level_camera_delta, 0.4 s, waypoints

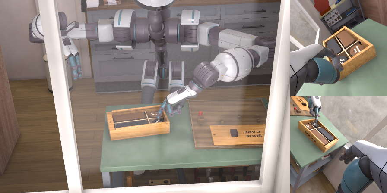R -377 796 1794, 0 100 1, 44 1 -90, 119, tips 21 -14 152, 30 130 154, 6 130 155. L 105 939 1548, -4 100 0, 99 4 12, 0, tips 44 -96 117, 41 -136 150, 7 -50 80. Camera 1002, -2 47 88, 100 4 0

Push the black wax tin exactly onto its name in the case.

R500500500t500500500i500500500m500500500 L500509500500500500500t501500500i500500500m500500500
